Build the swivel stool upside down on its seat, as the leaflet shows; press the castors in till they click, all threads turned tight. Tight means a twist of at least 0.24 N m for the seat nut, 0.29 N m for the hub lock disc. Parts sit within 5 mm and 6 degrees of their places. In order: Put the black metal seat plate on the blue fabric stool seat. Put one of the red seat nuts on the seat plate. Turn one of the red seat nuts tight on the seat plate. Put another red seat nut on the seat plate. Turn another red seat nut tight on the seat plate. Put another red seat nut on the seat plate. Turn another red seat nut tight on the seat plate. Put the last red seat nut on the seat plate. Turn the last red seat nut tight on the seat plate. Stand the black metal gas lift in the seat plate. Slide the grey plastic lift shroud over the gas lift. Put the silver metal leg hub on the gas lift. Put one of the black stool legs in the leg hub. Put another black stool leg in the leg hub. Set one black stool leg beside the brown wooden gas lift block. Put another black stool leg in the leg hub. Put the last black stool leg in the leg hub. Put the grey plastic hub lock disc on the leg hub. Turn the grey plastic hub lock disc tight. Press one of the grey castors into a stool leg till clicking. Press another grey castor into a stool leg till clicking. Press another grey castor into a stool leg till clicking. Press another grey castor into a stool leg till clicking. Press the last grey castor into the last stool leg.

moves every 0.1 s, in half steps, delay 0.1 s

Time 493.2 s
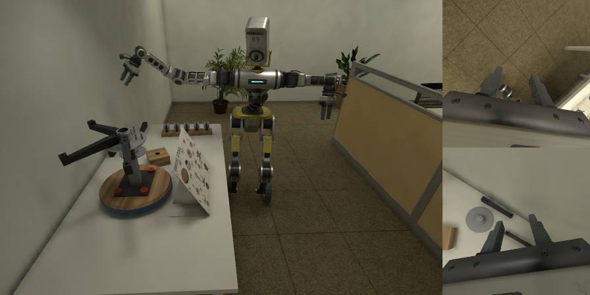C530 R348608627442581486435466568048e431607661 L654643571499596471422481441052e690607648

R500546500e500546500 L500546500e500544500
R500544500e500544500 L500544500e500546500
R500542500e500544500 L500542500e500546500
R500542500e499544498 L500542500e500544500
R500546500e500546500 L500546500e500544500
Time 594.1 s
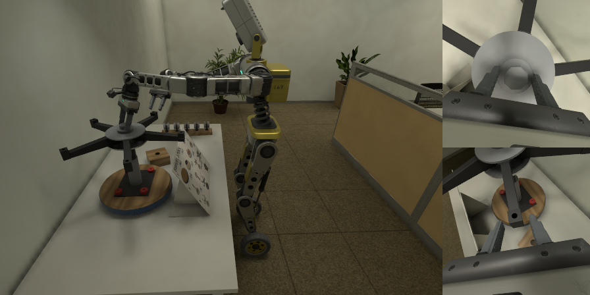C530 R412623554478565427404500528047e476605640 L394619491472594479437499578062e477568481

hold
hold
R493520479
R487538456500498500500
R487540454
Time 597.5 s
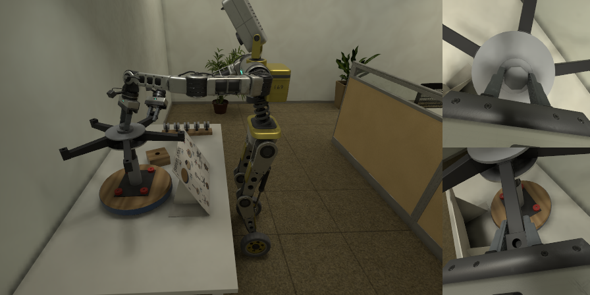C530 R408633542479565426404500527028e475607628 L394619492472594479438499578043e477568481

L498500500500528500500e510492483
L499500502500532500500
L500500502500532500500
L500500502500532500500
L500500500500532500500
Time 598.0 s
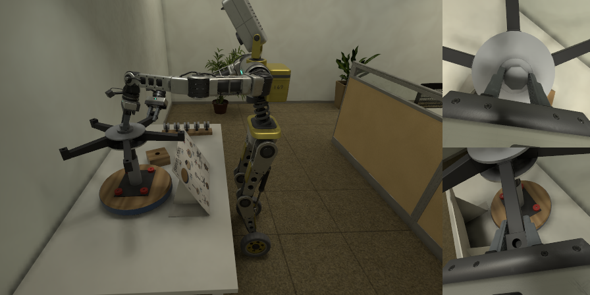C530 R408633542479565427404500527028e475607628 L393619492467594487461499592043e480568476

L500500502498532500500
L500500500498532500500
L500500500498532500500
L500500500500524500500
hold
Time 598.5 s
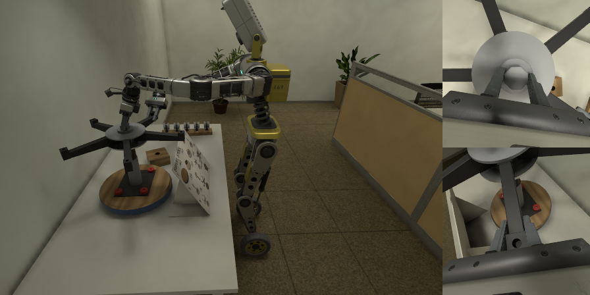C530 R408633542479565427404500527028e475607628 L393619492465593497490500599043e482569473

hold
hold
hold
L500500500498512500500
L500500500498522500500
L500500500498526500500
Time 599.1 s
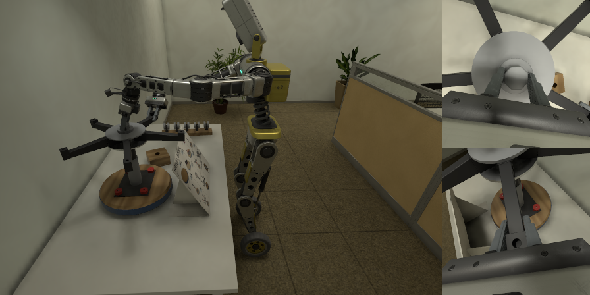C530 R408633542480565427404500527028e475607628 L393619492464593500498500600043e482570472

L500500500498526500500
L500500500498516500500
hold
hold
L500500500498500500510
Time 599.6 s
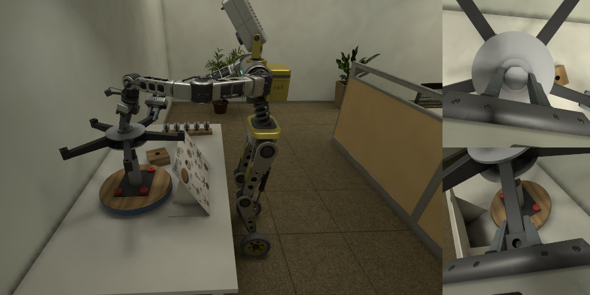C530 R408633542480565427404500527028e475607628 L393619492465593505512500599043e483571471

hold
hold
hold
L500500500500498500500
L500500500500486500500
L500500498500472500500
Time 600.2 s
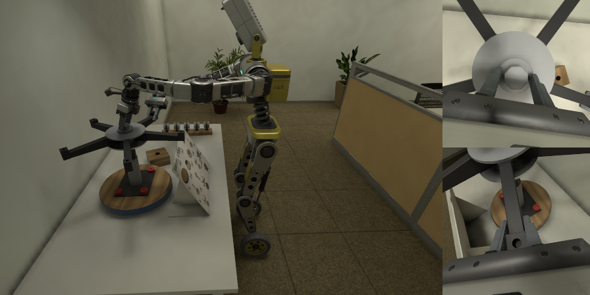C530 R408633542480565427404500527028e475607628 L394619492464593504512500599053e483571471

L500500500502466500500
L500500500502466500500
L500500498500466498500
L500500498500466498500e492490516
L500500498500466500500
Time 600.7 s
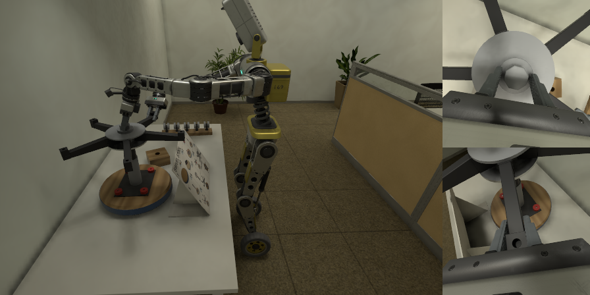C530 R408633542479565427404500527028e475607628 L394619492465594494482500598053e481570473

L500500500500466500500
L500500498500466500500
L500500498500466500500
L501500498500466500500
L500500500500470500500
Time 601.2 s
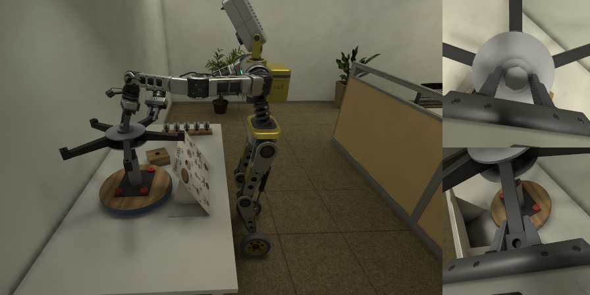C530 R408633542480565427404500527028e475607628 L393619492469594483451500587053e479568478

L500500500500482500500
hold
hold
L500502500500500500500
hold
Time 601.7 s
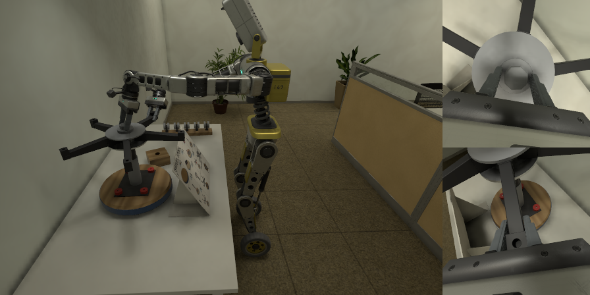C530 R408633542479565427404500527028e475607628 L394619492472594479439499579053e478568480

L500500500500500500494
hold
L500500500500500500494
hold
L500500500500500500494
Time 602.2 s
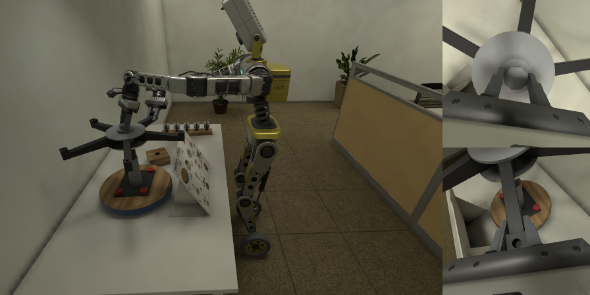C530 R408633542480565427404500527028e475607628 L394619492472594479438499579043e478568480

hold
L500500500500502500494
L500500500500514500500
L500500500500526500500
L500500500500532500500e508494482
L500500500500532500500
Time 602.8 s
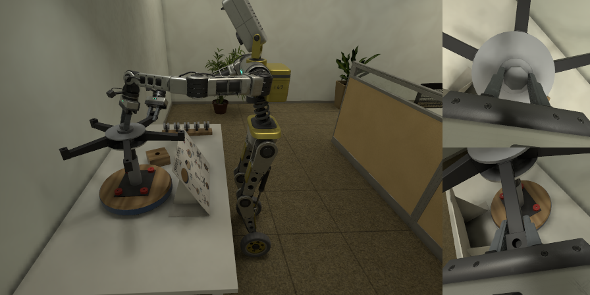C530 R408633542479565427404500527028e475607628 L394619492470594482446499584043e478569479

L500500502500532500500
L500500500500532500500
L500500502500532500500
L500500502498534500500
L500500500498536499500
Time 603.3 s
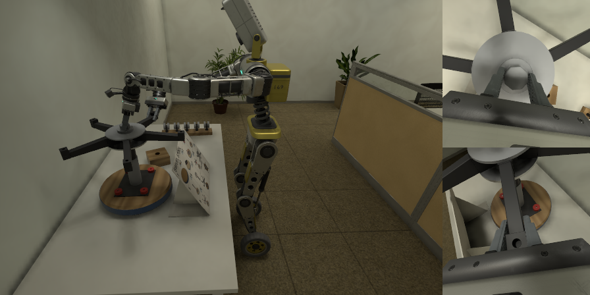C530 R409632542479565427404500527028e475607628 L393619492466593491472499596043e481569474

L500500500498536499500
L500500500500524500500
hold
hold
hold
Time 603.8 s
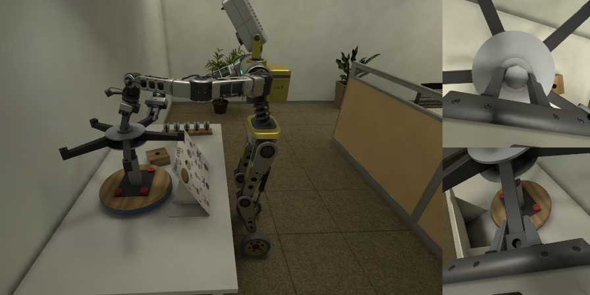C530 R409632542479565427404500527028e475607628 L394619492465593498493500600043e482570472

L500500500500514500500
L500500500500526500500
L500500500500530500500
L500500500498530500500
L500500500498522500500
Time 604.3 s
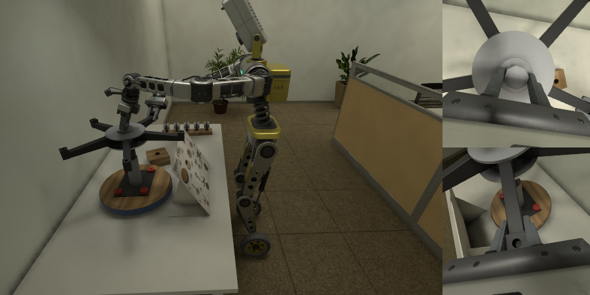C530 R409632542479565427404500528028e475607628 L393619492464593503507500600043e482570471

hold
hold
R500500500500498502520 L500502500500504500519
hold
L500500500
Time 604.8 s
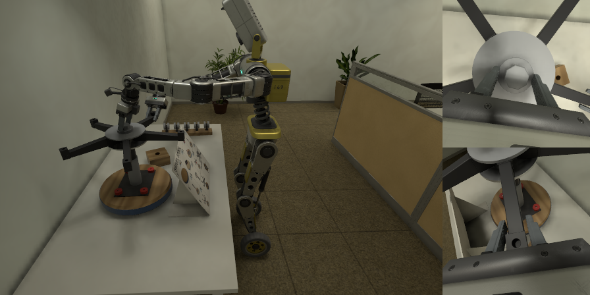C530 R408633542479565427404500527048e475607628 L393619492465593505513500599062e483571471

hold
hold
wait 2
R508480527500500500508 L508478498
R520464557502498500500 L520458497500498500500
R535484578506496501500 L538456497500490498500e522472472
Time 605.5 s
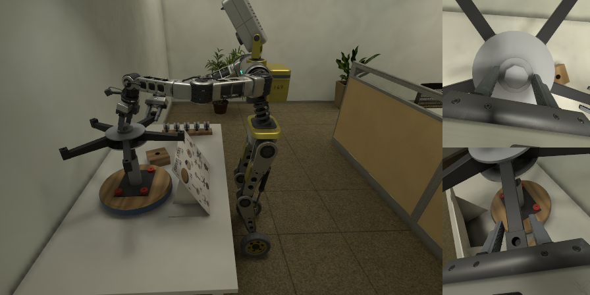C530 R409631544479565427404500527053e475607630 L394617492465593505514500599062e483570470

R547518583510492500500 L552470494500482498500
R552538586512490499500e533512578 L561492489499478496500
R552542586514488499500e537508576 L561506489499478496500
R554544586514488499500e540508571 L540508495500484498500
R555542585512490499500e545508569 L514506497
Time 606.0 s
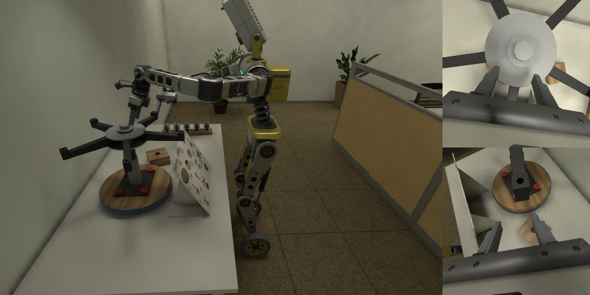C530 R421635567484572432402497520056e483610651 L408611490466594499498501600062e492565460

R555538585512490499500e549502568
R557536585512488497500e548496565
R559532584512488497500
R560526586512490497500
R562522586512490499500 L500498502
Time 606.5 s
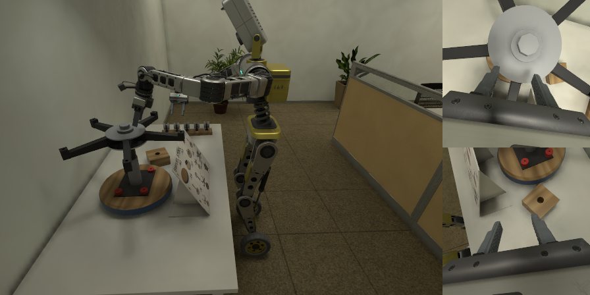C530 R437645591491579440400496509056e496610670 L410612490466594498495501600062e493566459

R564520586514488499500
R566518585514488497500
R564516587512488497500
R560518588510488498500
R556520589512488497500
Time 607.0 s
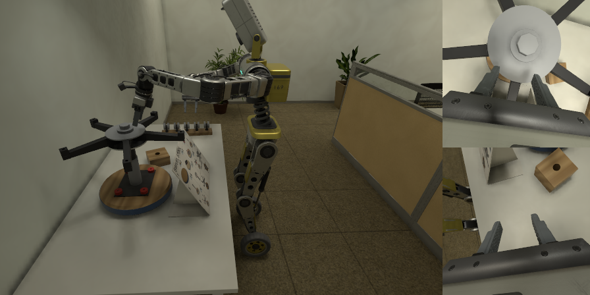C530 R454650615498586449400497498056e513602686 L410612490466594498495501600062e493566459

R551526593512488497500
R545532594509490496500
R537538594507494496500
R531540593
R524544593
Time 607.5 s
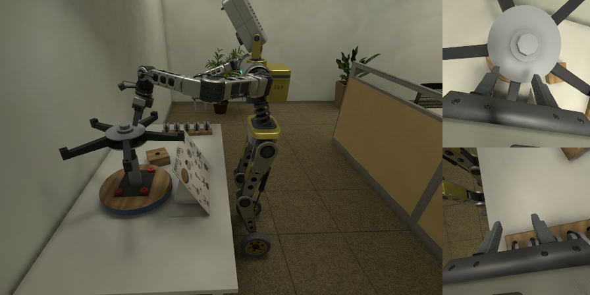C530 R467658640505590457401500489056e528589694 L410612490466594498495501600062e493566459

R518548592
R514550591
R513552587
R513562565
R513568536
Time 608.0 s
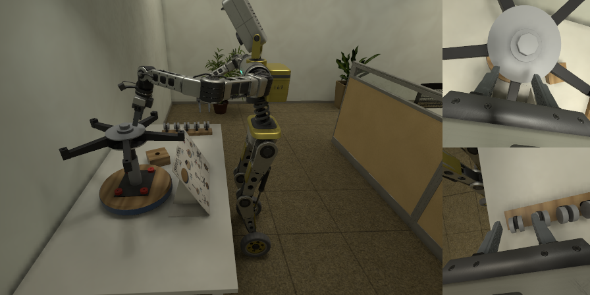C530 R472671666505590457401500489056e532586695 L410612490466594498495501600062e493566459

R508546515
hold
hold
hold
R500534484
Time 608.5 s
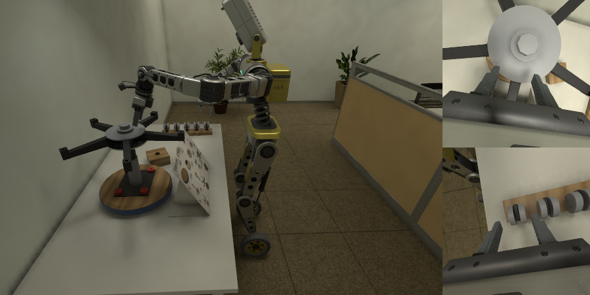C530 R474681670505590457401500489056e531591694 L410612490466594498495501600062e493566459

R502568467
R504576464e484544483
R503564470500500502500
R502552475
R506542480
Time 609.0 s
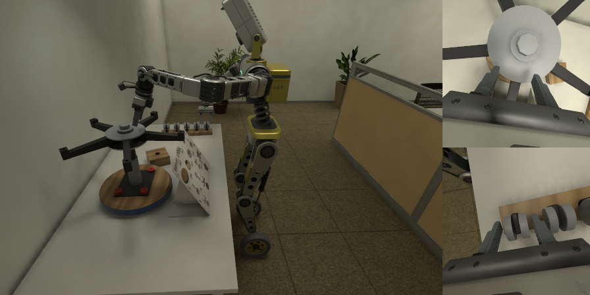C530 R475695664504590457401499489056e528600691 L410612490466594498495501600062e493566459

R502522489
R499506496
hold
R500500500
R500500500500500500460
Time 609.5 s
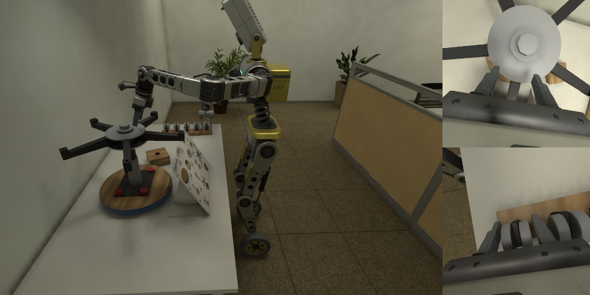C530 R475701661504590457401499489056e527604689 L410612490466594498495501600062e493566459

R500500500500500500460
R500500500500500500460
R500500500500500500490
R500500500500500500490
R500500500500500500490
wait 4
R499462502
R496426501
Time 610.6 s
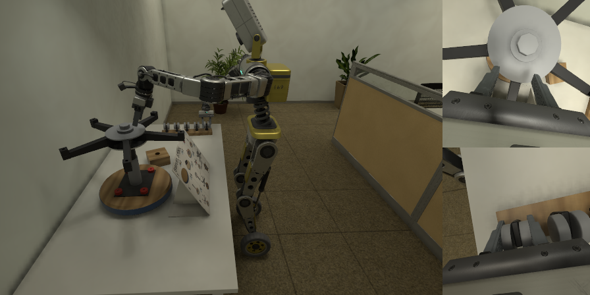C530 R475701661504590457401499489040e527604689 L410612490466594498495501600062e493566459

R488414482500502500500
R476418459500506500500
R463426441500508500500
R456436428500508500500
R455442422500508500500
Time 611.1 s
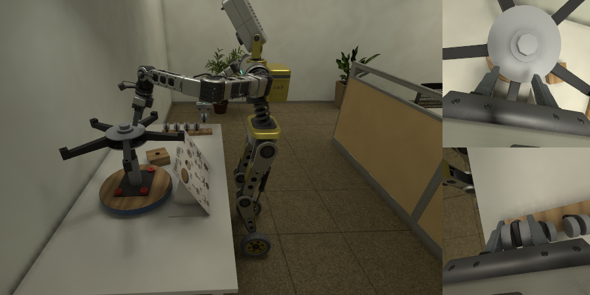C530 R470680653502591458400499493040e529594693 L410612490466594498495501600062e493566459

R455444422500508500500
R455444422500508500500
R455444422500508500500
R453442423500508500500
R453442423500508500500
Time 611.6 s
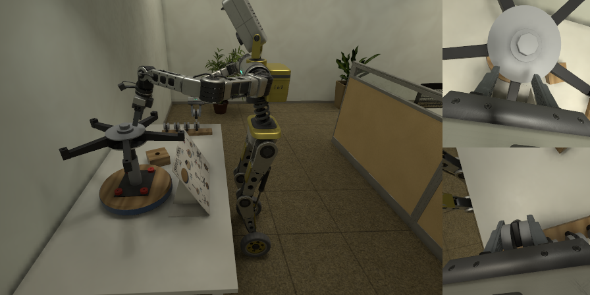C530 R458664632499591458400499500040e520599689 L410612490466594498495501600062e493566459

R455442422500508500500
R455442422500508500500e435510460
R455442422500508500500
R455444424500508500500
R455444424500508500500
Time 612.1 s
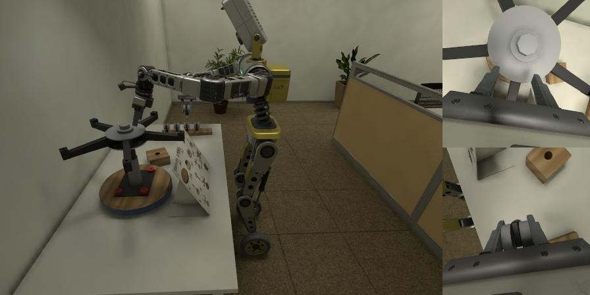C530 R445648610496591459400500508040e503603679 L410611490466594498495501600062e493565459

R455442422502508501500
R455442422502508501500
R455444422500508500500
R455444424500508500500
R455442424500508500500
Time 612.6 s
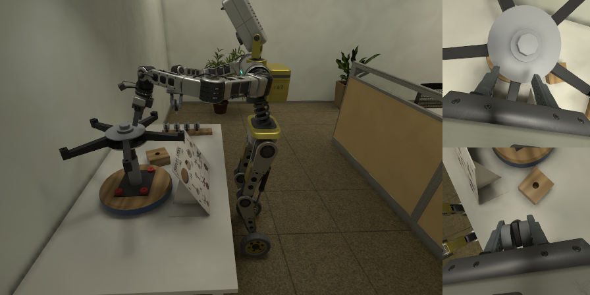C530 R433633589494591460401500515040e484601661 L410612490466594498495501600062e493566459

R455442422500508500500
R455442422500508502500
R455442424500508502500e460448419
R455442424500508502500
R455442422500508500500
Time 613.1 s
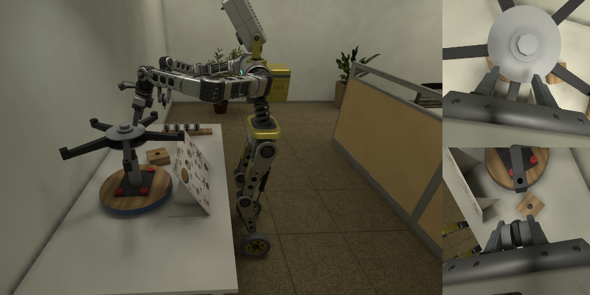C530 R420617568491592461403500522040e471591639 L410612490466594498495501600062e493566459

R458446428500508500500
R475466457
R491488488
R497500503
hold
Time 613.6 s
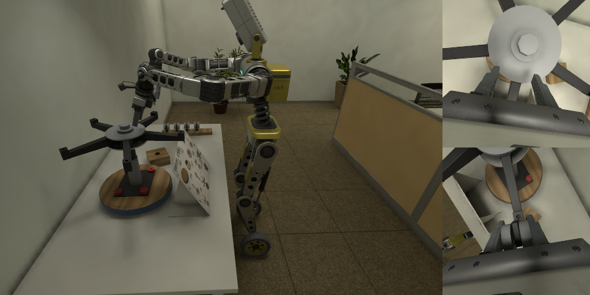C530 R412606553489592462404500527040e468580621 L410612490466594498495501600062e493566459

hold
hold
R497512486511500495500
R492524475521500493500
R494528477519500495500
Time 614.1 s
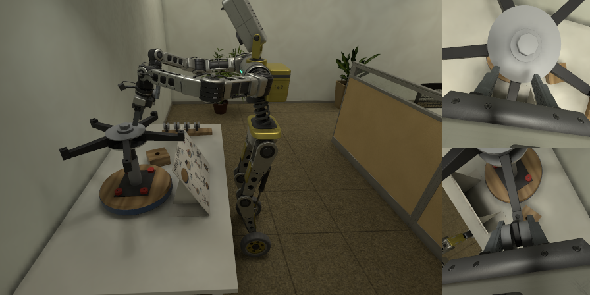C530 R412607553490593465404500527040e468579618 L410611490466594498495501600062e493566459

R498528492512500497500
R500528500
R500524500
R501518498
R500512500
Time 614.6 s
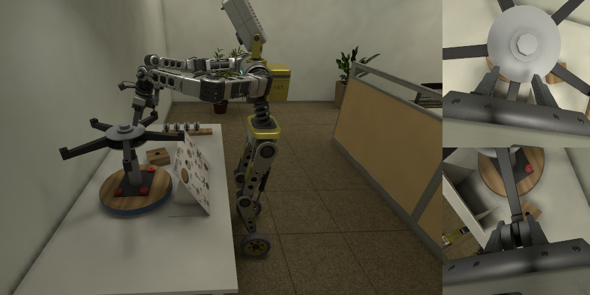C530 R411615550493596474404500527040e469578609 L410612490466594498495501600062e493566459

R500512500498500500500
R500514502496500501500
R501514504492500502500
R501512504486500503500
R500518502487500505500
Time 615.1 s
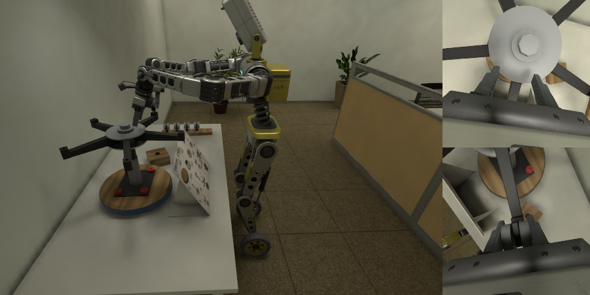C530 R411618550492595470404500527040e468581613 L410612490466594498495501600062e493566459

R500520500489500505500
R500512498
hold
R499502496500500500500
hold
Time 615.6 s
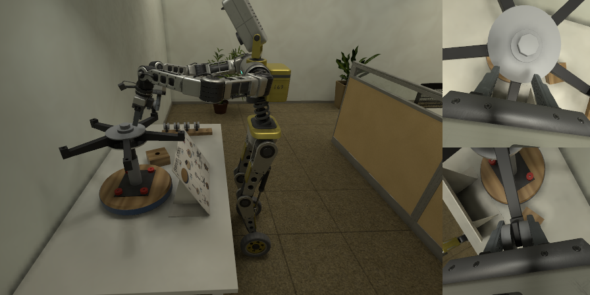C530 R411621550489592463404499527040e469587619 L410611490466594498495501600062e493566459

hold
R500516502498500500500
R501530504494500501500e503520522
R501536506492500502500
R502538501492498502500
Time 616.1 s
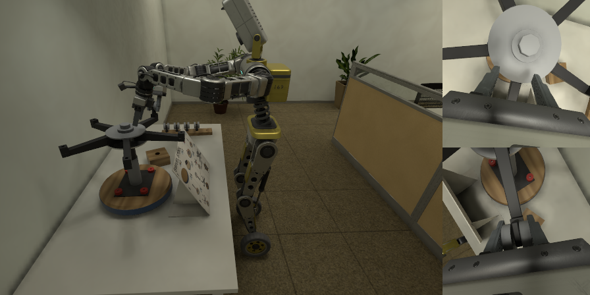C530 R411623551487591460404499528040e469589621 L410612490466594498495501600062e493566459

R501538496494498501500
R501542494496498501500
R501542494
hold
R500538490
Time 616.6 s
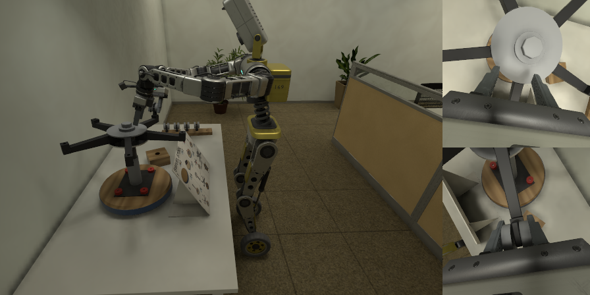C530 R411625553486588454404498527040e470593626 L410611490466594498495501600062e493566459

hold
R499534488
R498516482507500496500
R496496476515500492500
R498484476517500492500
R499476480519500493500
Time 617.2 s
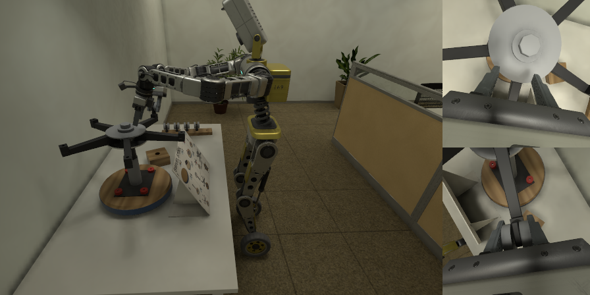C530 R411623551487590458404499527040e469591623 L410612490466594498495501600062e493566459

R501474485517498494500
R499478486513498495500
R500486490
hold
L500500500
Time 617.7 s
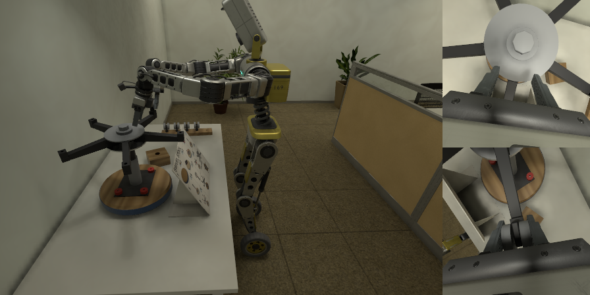C530 R410618547490594467404500527040e468582612 L410612490466594498495501600062e493566459

hold
R502500501
R504508507498500500500
R503518514494500501500
R502524518494500501500
R503524514494500501500
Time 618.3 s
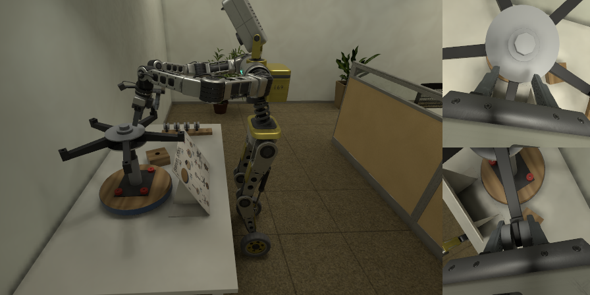C530 R411620549489592463404499527040e468585616 L410611490466594498495501600062e493566459

R502518508
hold
hold
hold
R500506500504500499516
hold
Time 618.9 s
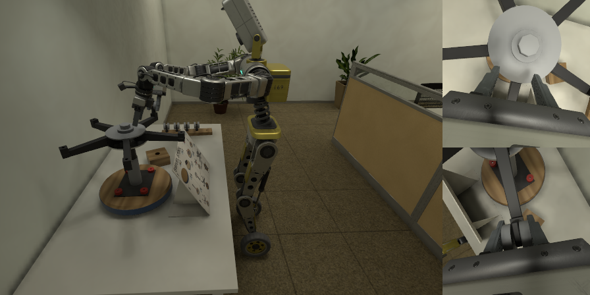C530 R411622551488591460404499527040e469589621 L410612490466594498495501600062e493566459

hold
R502498500
hold
hold
hold
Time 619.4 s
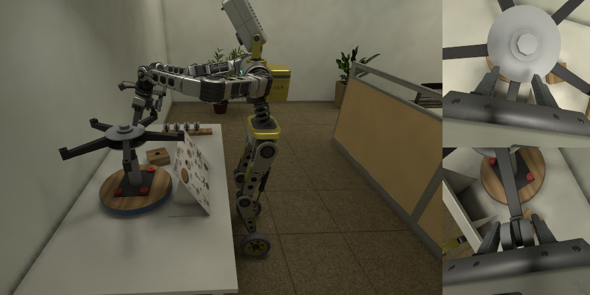C530 R411622551488591461404499527056e469588620 L410612490466594498495501600062e493566459

hold
hold
R504468516500498500500
R508440533502492500500e496470528
R513454553504472499500e496470534
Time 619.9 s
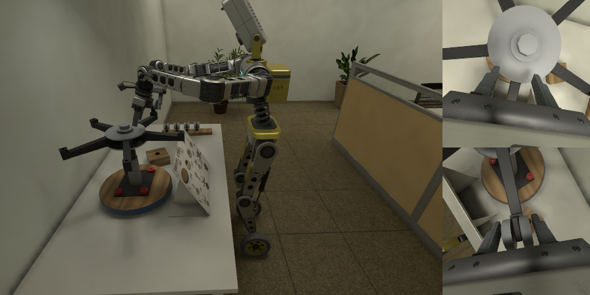C530 R412618553489592461403499526056e469587621 L410612490466594498495501600062e493566459

R514490567506450499500
R510518576508440498500
R508534576508436500500
R510540576509436502500
R510540578509436502500
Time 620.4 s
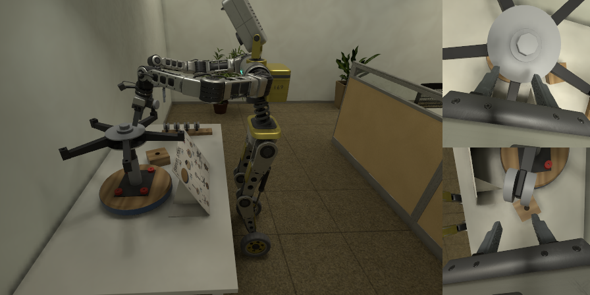C530 R415619572507594467403499477056e468584629 L410612490466594498495501600062e493566459

R508540578507436502500
R507540579507438504500
R508540578508438506500
R510540578508436506500
R512540575506436507500
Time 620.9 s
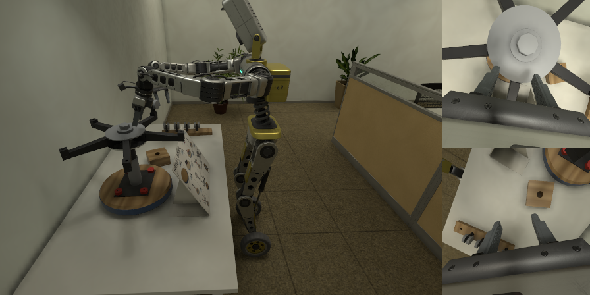C530 R417630594519596482433499426056e470587636 L410612490466594498495501600062e493566459

R514538575504436507500e513508544
R520540575504436507500
R522540573504438507500
R523542571502438508500
R525540570500438508500
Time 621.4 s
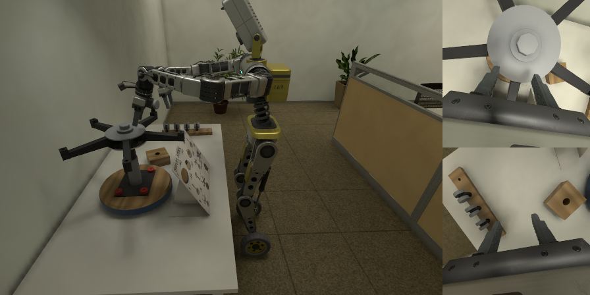C530 R422641614518598497487500401056e474590649 L410612490466594498495501600062e493566459

R529540569500436508500
R532540566499436506500
R536540563498438507500
R539538561496438507500e550502564
R543538558496438507500e554496563
